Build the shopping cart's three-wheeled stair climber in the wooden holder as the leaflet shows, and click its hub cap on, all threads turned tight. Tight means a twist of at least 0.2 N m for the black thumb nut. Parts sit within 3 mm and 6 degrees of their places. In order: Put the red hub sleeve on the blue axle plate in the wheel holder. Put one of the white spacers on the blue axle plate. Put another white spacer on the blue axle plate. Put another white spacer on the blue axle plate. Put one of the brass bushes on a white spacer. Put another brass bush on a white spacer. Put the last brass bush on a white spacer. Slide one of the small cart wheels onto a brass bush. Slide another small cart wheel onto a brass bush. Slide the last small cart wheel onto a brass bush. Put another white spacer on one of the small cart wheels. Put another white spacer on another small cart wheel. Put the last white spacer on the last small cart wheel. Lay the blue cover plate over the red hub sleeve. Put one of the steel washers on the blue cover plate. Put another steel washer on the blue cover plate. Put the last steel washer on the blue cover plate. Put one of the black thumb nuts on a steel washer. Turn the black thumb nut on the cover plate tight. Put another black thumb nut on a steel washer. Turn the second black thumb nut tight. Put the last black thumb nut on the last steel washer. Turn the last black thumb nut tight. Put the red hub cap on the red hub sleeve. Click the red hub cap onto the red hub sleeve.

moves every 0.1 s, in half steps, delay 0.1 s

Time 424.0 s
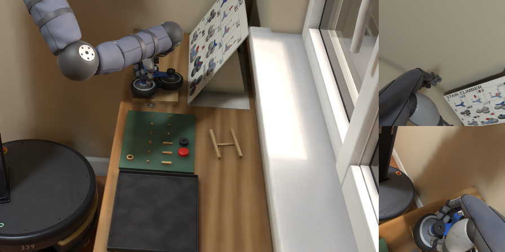C539 R487745609500600500446500584035t515522625i524572626m506572626r490540566l479540559e451685534 L528626663500600500403500477096t515512623i521394624m504394625r487393622l472396602e464634698

hold
hold
hold
R500500500500470500500t500506500i500494500m500495500
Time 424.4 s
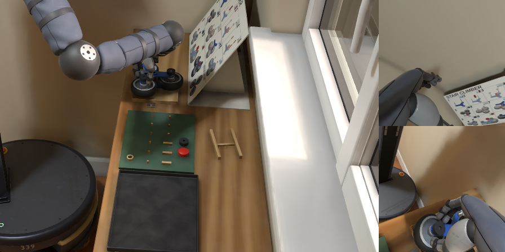C539 R487745609500600499444500583035t515522625i524572626m506572626r490540566l479540559e451686534 L527626662500600500403500477096t515512623i521394624m504394625r487393622l472396602e464634698

R500500498500438500500
R500500500500424502500t500506500i500494500m500494500
R500500502500424502500t500505500i500494500m500494500
R500498502500426500500t500505500i500494500m500494500
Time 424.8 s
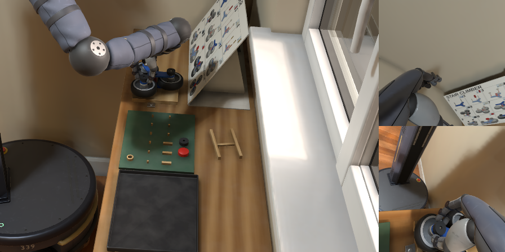C539 R487745609500600500418500558024t515527625i524566626m506567626r490540566l479540559e457686541 L527626662500600500403500477096t515512623i521394624m504394625r487393622l472396602e464634698

R500498500500438500500t500500499m500499500
R500500500500502500500t500506498i499497499m500498499
R500500500500572500500t500512496i498496498m500495497r500500497l500500498
R500500498500606500500t500514496i498494497
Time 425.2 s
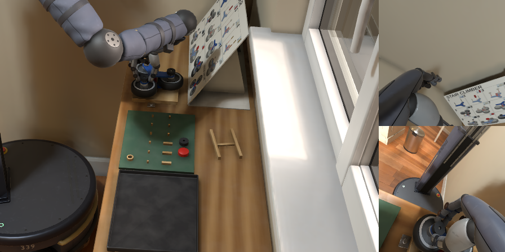C539 R487745609500600500404500528020t516528624i525563626m506564626r490540566l479540559e462685547 L527626663500600500403500477096t515512623i521394624m504394625r487393622l472396602e464634698

R500500498500612500500t501511497i499495498m500496498r500500497l501500497
R500500500500614500500t502511497i499494498m500495498r500500497
R500500500500614500500t503512497m500494497l501501498
R500500500500612498500t503514496i498493498m499493497r500500497l500500498
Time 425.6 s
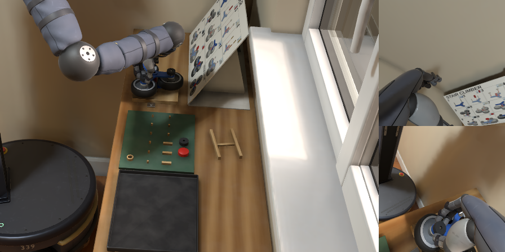C539 R487745609499600499454500589018t514530624i524563625m506564625r490540562l479540556e449686533 L527626662500600500403500477096t515512623i521394624m504394625r487393622l472396602e464634698

R498500502502608498500l500500498e418508463
R498500502502606498500r500501497l500500498e398544496
R498500502500608500500i499493498m500494498l500501498e390566525
R500500502500610500500
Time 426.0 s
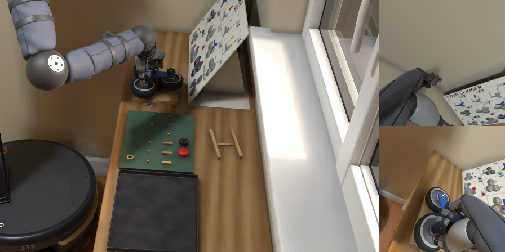C539 R487745609500600500531500595018t515530624i524563625m505563625r490540559l479540554e431689525 L527626662500600500403500477096t515512623i521394624m504394625r487393622l472396602e464634698

R500500502500612498500r500501498l500501498e389586588
R500500502498614498500
R500500500498612500500
R500500500498578500500r499501499l500501499
